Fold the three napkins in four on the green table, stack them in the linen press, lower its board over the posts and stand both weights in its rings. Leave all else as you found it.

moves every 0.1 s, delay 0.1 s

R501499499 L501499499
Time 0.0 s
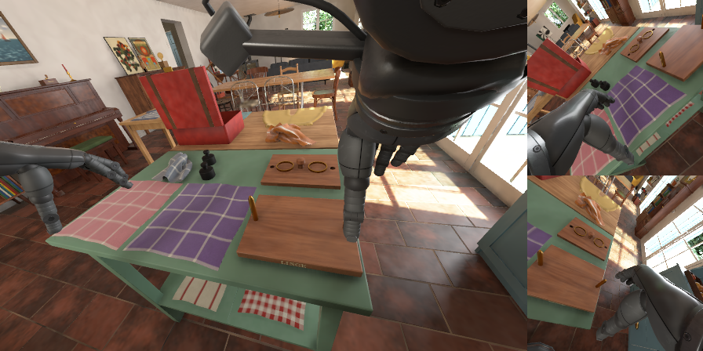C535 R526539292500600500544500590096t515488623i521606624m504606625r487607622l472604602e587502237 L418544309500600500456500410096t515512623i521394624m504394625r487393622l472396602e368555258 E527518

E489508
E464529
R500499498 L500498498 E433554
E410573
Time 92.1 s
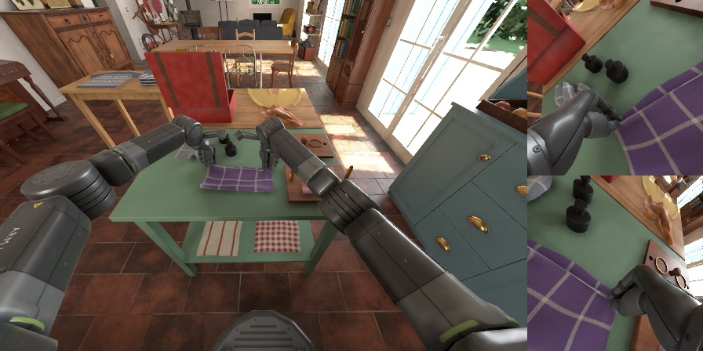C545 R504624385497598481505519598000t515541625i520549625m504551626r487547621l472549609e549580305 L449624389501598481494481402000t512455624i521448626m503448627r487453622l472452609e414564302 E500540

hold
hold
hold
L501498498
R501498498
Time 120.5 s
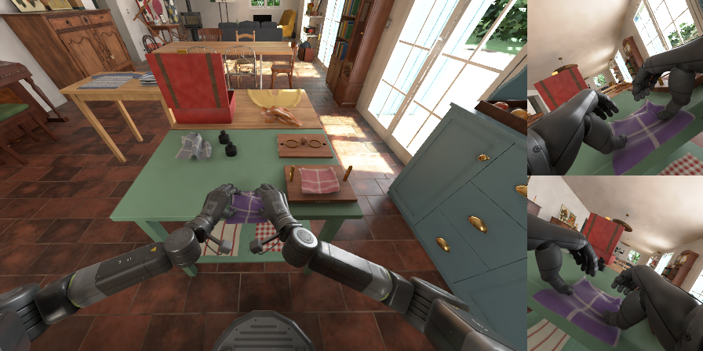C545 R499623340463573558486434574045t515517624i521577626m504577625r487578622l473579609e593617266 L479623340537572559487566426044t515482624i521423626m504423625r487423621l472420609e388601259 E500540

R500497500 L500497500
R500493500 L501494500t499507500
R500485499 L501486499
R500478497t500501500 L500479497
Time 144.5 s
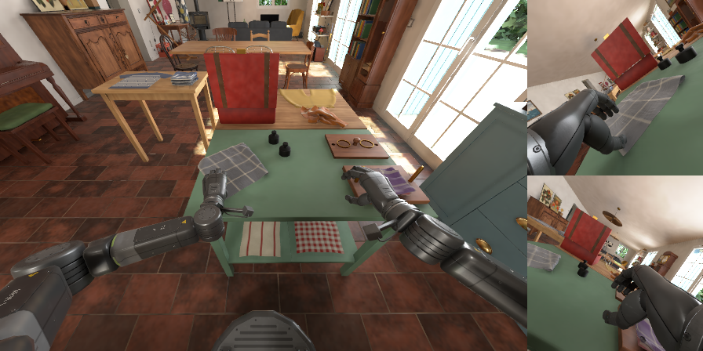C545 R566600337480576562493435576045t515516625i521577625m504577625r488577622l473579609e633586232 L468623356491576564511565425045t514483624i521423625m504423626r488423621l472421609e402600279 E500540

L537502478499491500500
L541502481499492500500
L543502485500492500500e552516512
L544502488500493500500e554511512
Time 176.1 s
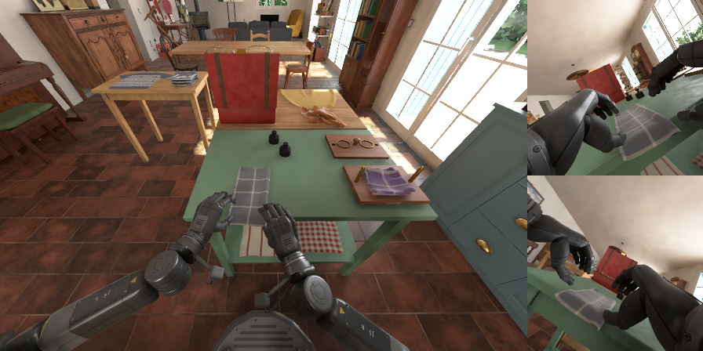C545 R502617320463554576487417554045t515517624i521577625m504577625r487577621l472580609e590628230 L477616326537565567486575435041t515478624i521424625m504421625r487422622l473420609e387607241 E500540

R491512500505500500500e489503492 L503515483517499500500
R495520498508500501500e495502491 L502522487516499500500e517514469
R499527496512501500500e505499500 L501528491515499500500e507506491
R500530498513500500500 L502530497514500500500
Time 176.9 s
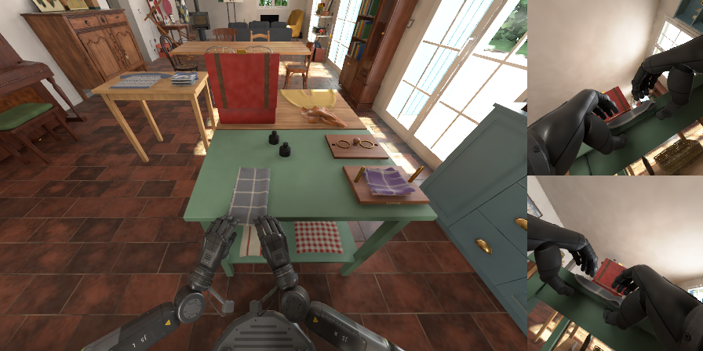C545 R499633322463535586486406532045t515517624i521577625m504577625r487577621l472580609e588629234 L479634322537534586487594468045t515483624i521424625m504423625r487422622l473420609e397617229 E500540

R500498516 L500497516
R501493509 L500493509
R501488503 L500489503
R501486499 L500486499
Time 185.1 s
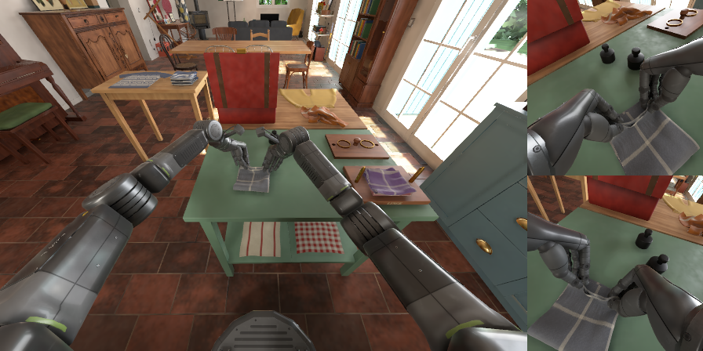C545 R504622383460591487505516599000t514539625i520551626m504550626r487547622l472548609e564593299 L485622386532591474469484406000t515462625i522453625m505453626r487453622l472451610e429575305 E500540

hold
hold
Rt502515494i500492497m500498498r500504501l499504501 Lt501485494i498504498m500500498r500495501l499496500
Rt501498498i501510501m499511500r499518502l498513502 Lt500502498i500488502m499487500r499484501l498484501
Rt501481500i501522500m500521500r499525500l499524501 Lt500517500i500476502m499477502r499475500l499477501
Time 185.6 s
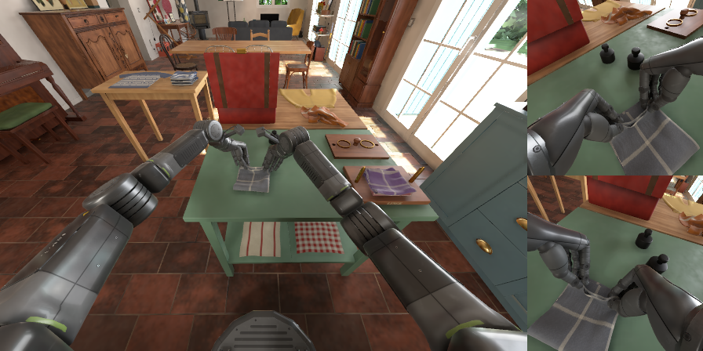C545 R504622383460591487505516599000t514539625i520552626m504550626r487548622l472549609e564593299 L485622386532591474469484406000t515462625i522453625m505452626r487453622l472450610e429575305 E500540

Rt501477500m500524499r500524499l501524499 Lt500521500i500471501m500475502r500475500l501477500
Ri500515499r501514499 Lt500519500i499478498m500485499r501485499l501487499
Ri500508499m500509499r501508499l501509499 Lm500491498r501492499l502492499
Rl501505500 Lt500503500l501495499
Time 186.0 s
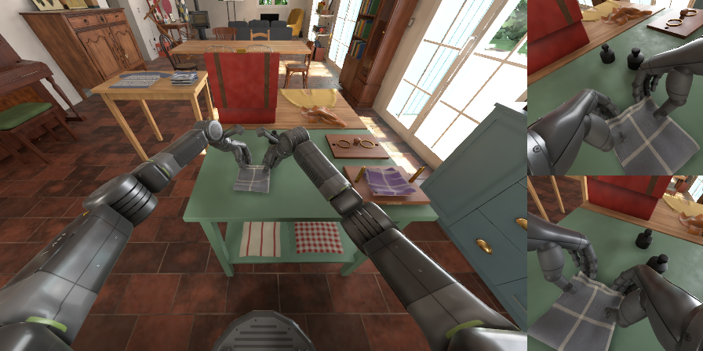C545 R504622383460591487505516599039t515519625i521572626m504574625r487574622l471575610e564593299 L485622386532591474469484406039t515480625i521427626m504427627r487425622l471425610e429575305 E500540

Li500499500
hold
hold
hold
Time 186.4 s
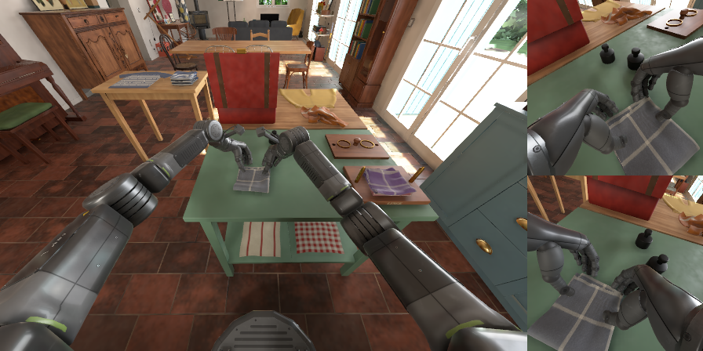C545 R504622383460591487505516599046t515516624i521577625m504577625r487578621l472580610e564593299 L485622386532591474469484406046t515484625i521423625m504423625r487423621l472421609e429575305 E500540

hold
R500498499 L500498499
R500496499 L500496499
R500494500501498500500 L500494499500498500500
R500492501502496500500 L500492500501496500500
R500490502503492500500 L500490501503492500500
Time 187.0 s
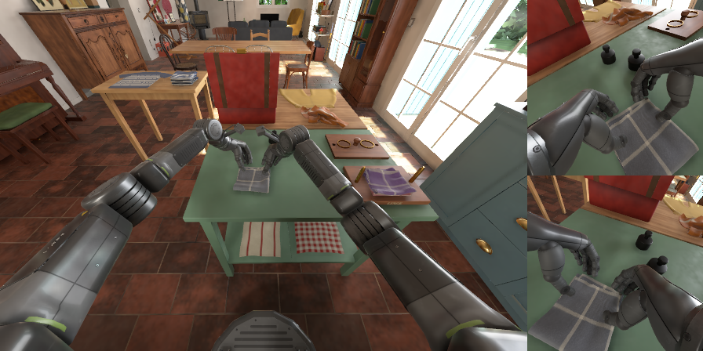C545 R504620383461591487502515599046t515516624i521577625m504577625r487578621l472580610e564592300 L485620387533591475471484405046t515483625i521423625m504423625r487422621l472420609e428574305 E500540

R500486503505489500500 L500486502505489500500
R500486501509489499500 L498487499509489499500
R499489497513492499500 L498489495513492499500
R499494491516496499500 L498494489516496499500
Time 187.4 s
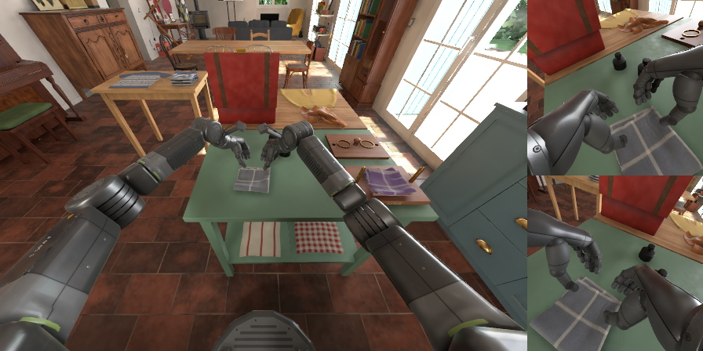C545 R504616384463592490489506599046t515516624i521577625m504577625r487578621l472580610e565591300 L484616388536593488484494401046t515483625i521423625m504423625r487422621l472420609e422574303 E500540

R498496488518499500500 L498495487517499499500
R498498487518500500500 L498498486518500500500
R498498487519500500500 L498498485519500500500
R498498487519500500500 L498498485519500500500e479515481
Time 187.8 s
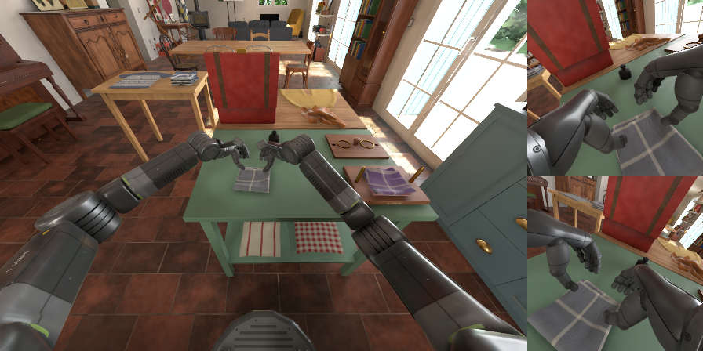C545 R503615381464592513487481597046t515516624i521577625m504577625r487578621l472580610e571600294 L483615384536592513486519403046t515483625i521423625m504423625r487422621l472420609e410580297 E500540

R498498487519500500500 L497498486519500500500
R498498487519499500500 L498498486519501500500
R498499487519499501500 L498499486519501500500
R498499487518500501500 L498499487518500500500
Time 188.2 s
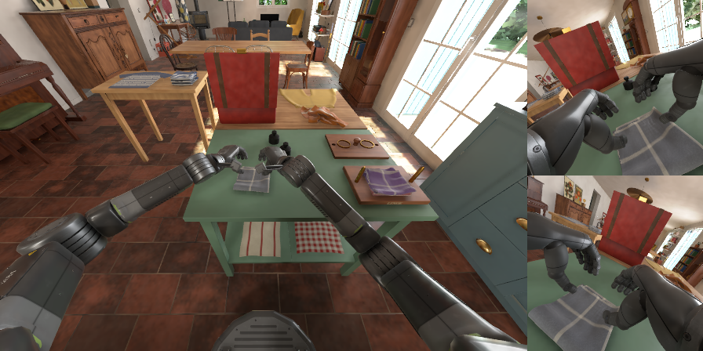C545 R502614377464585538487455588046t515516624i521577625m504577625r487578621l472580610e576609285 L482614379537585537486544411046t515483625i521423625m504423625r487422621l472420609e403587288 E500540

R498499488517500500500 L498499487518500500500
R499499491514500500500e500514482 L498499490515500500500
R499500493510500500500 L498499493510500500500
R500500496506500500500 L499499496505500500500
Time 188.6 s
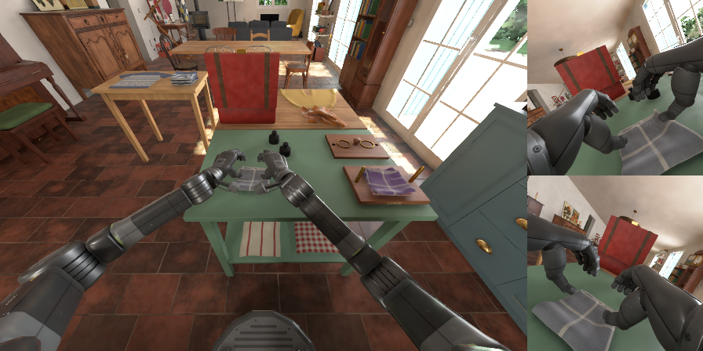C545 R501614373464574557487436575046t515516624i521577625m504577625r487578621l472580610e576618275 L481614375537574556486564424046t515483625i521423625m504423625r487422621l472420609e401600278 E500540

R500499498 L500499498502500500500
hold
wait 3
L501499499
L502499500
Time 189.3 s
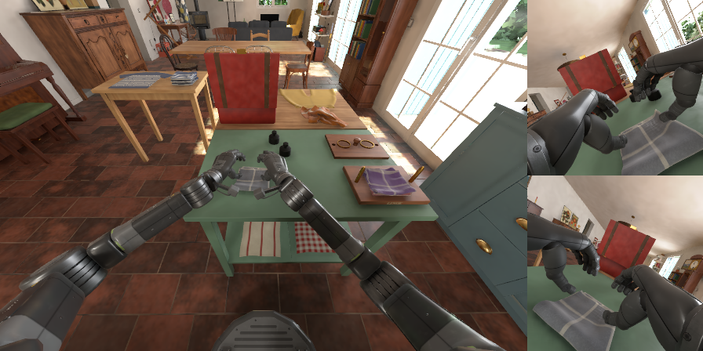C545 R501614373463573558487434574046t515516624i521577625m504577625r487578621l472580610e576618274 L481614375537573557486565426046t515483625i521423625m504423625r487422621l472420609e401601277 E500540

hold
hold
hold
Re503498502
Re509492507
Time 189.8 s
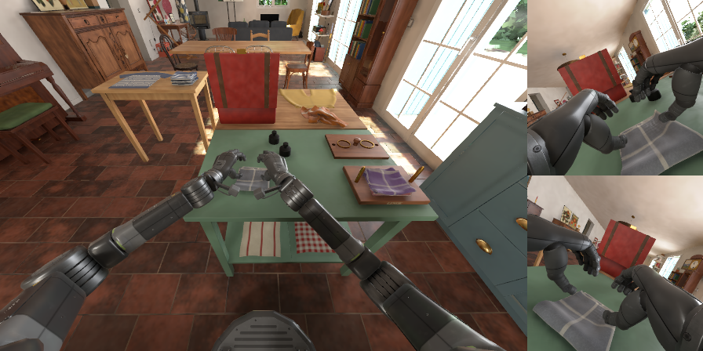C545 R501614373463573558487434574046t515516624i521577625m504577625r487578621l472580610e576618274 L481614375537573557486565425046t515483625i521423625m504423625r487422621l472420609e402601277 E500540

Re515487511
Re517484513
R501500500e516484512 L501500499
R501505500e508492506 L500505499
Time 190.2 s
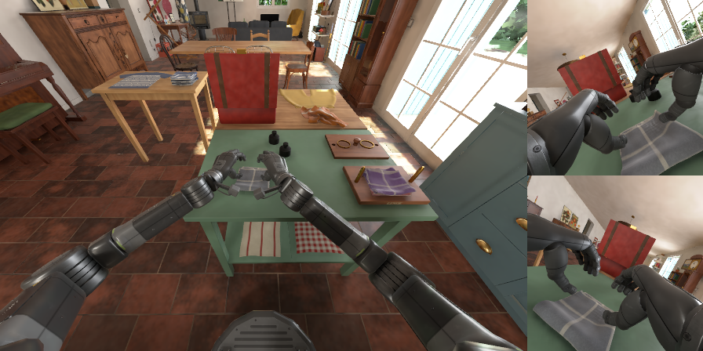C545 R501614373464573558487434574046t515516624i521577625m504577625r487578621l472580610e581614278 L481614375537573557486565425046t515483625i521423625m504423625r487422621l472420609e402601277 E500540

R501512499e501501499 L500512499
R500519498e497507494 L500518499
R500519499 L500518499501500500500
R500514499 L500514499
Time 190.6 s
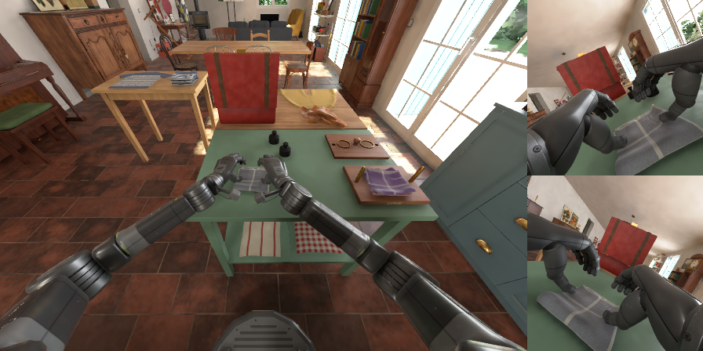C545 R501621373464573558487434574046t515516624i521577625m504577625r487578621l472580610e582614277 L481621375537573557486565426046t515483625i521423625m504423625r487422621l472420609e404605274 E500540

R500507499 L500507499
hold
R501500499499501500500 L500501498
R501500495 L501500494
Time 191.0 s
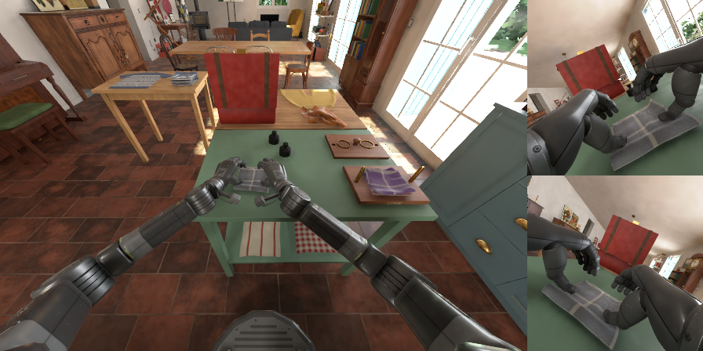C545 R501623373464573558487435574044t515518624i521577625m504577625r487578621l472580610e582615277 L481623375537573558486566426044t515482624i521423625m504423625r487422621l472420609e404606274 E500540

R501500488 L501500488t500502500
R501499478 L501499478t500503500
R500499469 L500499468t500504500e489505481
R500499464 L500499463e488506477
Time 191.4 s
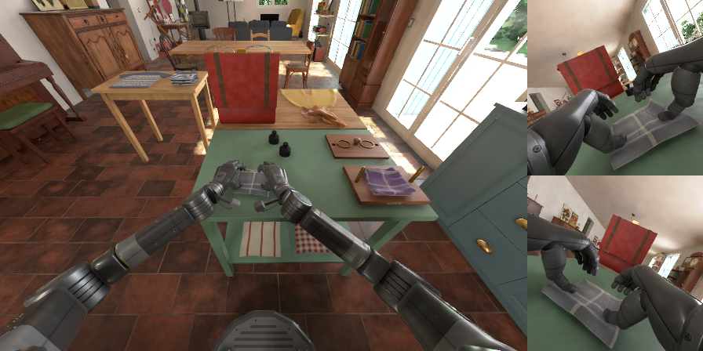C545 R501623367464573558487435575043t515518624i521577625m504577625r487578621l472580610e583616273 L481623369537573558486566426043t515481624i521423625m504423625r487422621l472420609e403608270 E500540

R501499463t499497500 L501500461t500504500e489506476
R501499463 L501500461t500504500e490506476
R501499463t499497501 L501500461e490505475
R500500464 L501500462e491504476
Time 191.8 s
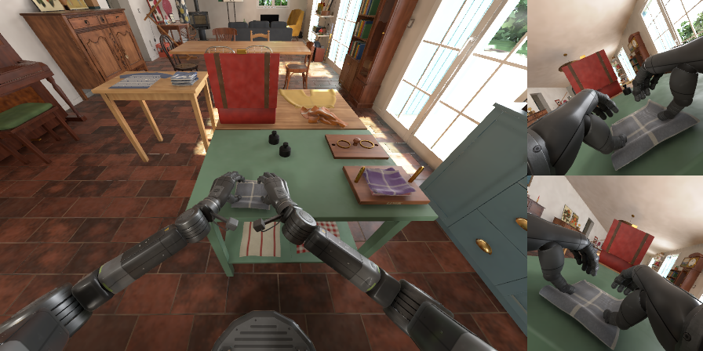C545 R501623350464573558487435575044t515517624i521577625m504577625r487578621l472580610e587622262 L481623351537573558486566426044t515482624i521423625m504423625r487422621l472420609e397611258 E500540

R500500467t500497501 L501500465t500505501e492503478
R500500474 L501500474e494502483
R501500483 L501500483e497502488
R501500493t500496500 L501500492e499501494
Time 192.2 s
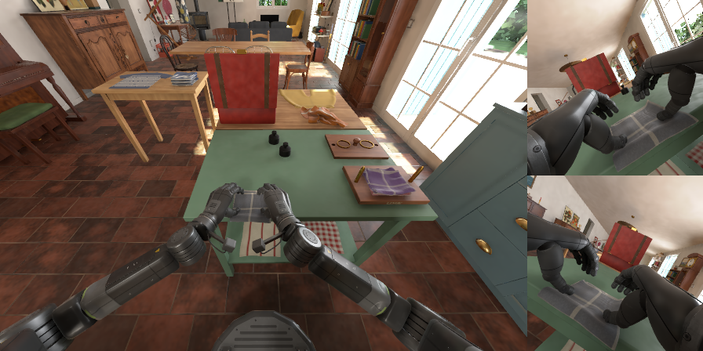C545 R501622340464573558487435575045t515517625i521577625m504577625r487578621l472580610e589624257 L481622341537573558486566426045t515483624i521423625m504423625r487422621l472420609e395612252 E500540

R500500498 L500500498500500500500e499500498
R500497500 L500498500e499499501
R500493500 L500494500e498497503
R500485499 L501485499e497494507
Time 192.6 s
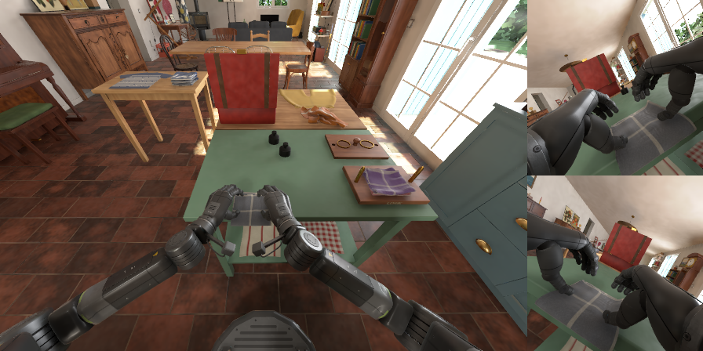C545 R501622339464573558487435575046t515515625i521577625m504577625r487578621l472580610e589624255 L481622339537573558486566426047t515484625i521423625m504423625r487422621l472420609e394611251 E500540

R500478497501500500500t500501499 L501478498t500501500e496493508
R500476493503500501500t500502499 L501477493503500500500t500498500e496495502
R500481487506500500500t500502500 L500481487506500500500t500497499
R500492477511500500500 L500491477511500500500
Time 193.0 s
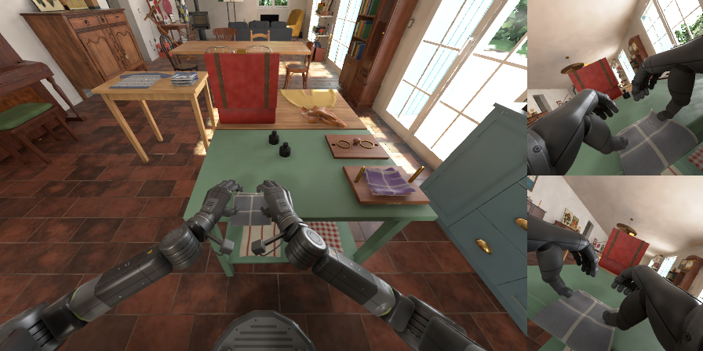C545 R501614337463571560488433573046t515516624i521577625m504577625r487578621l472580610e589623257 L481614337537571560486568428048t515486625i521423625m504423625r487422621l472420609e393609252 E500540

R500502469516500500500t500501500e503512459 L500501468516500499500t500498500
R500509465519500500500e502512448 L500509465519500499500
R500511468519500500500e499510447 L501511468519500500500
R500517477515500500500 L501517477516500500500
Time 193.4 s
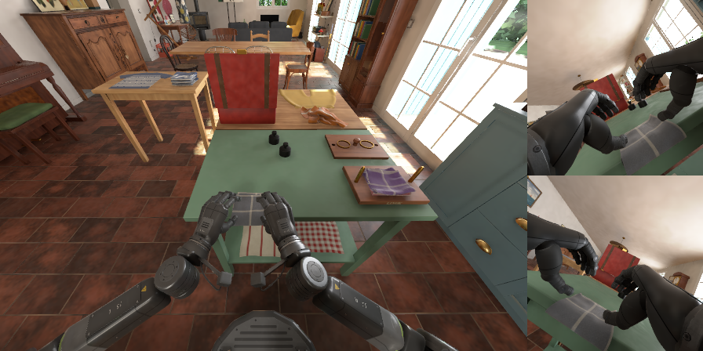C545 R501614325464556574487418556045t515517624i521577625m504577625r487578621l472580610e590627243 L481614326537556574487582445046t515483625i521423625m504423625r487422621l472420609e394615236 E500540

R500521487512500500500 L500523486512500501500e522512460
R500523493511500500500 L500526493509500501500e506503486
R499527498510500500500 L501528498510500500500e496498507
R500530503510500500500 L501529502510500500500
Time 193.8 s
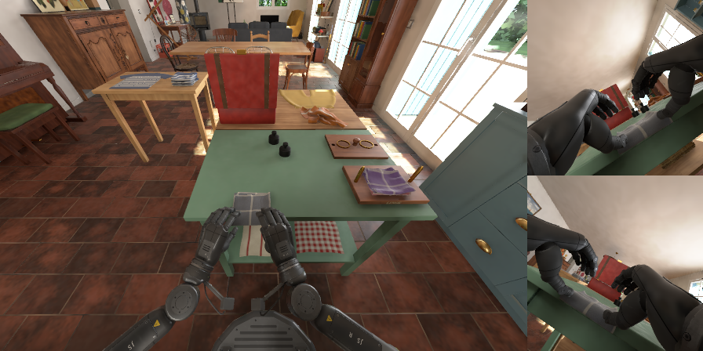C545 R501622320464542583487409540045t515517624i521577625m504577625r487578621l472580610e588629229 L481623321537543583486590460045t515483625i521423625m504423625r487422621l472420609e401620219 E500540

R500523509508499500500 L501523507508501500500
R500515514505499500500 L501515513505500500500
R501503517 L501504516
R501496515 L500496514500500500500
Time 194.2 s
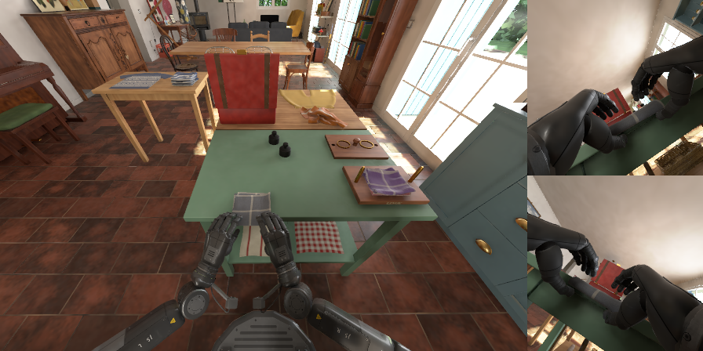C545 R501631324463534587487406531045t515517624i521577625m504577625r487578621l472580610e589628234 L481631324537534587487594469045t515483625i521423625m504423625r487422621l472420609e401620226 E500540

R500490509 L500489509
R500486503 L500486503
R500487500 L500486500
R501490500 L500491499
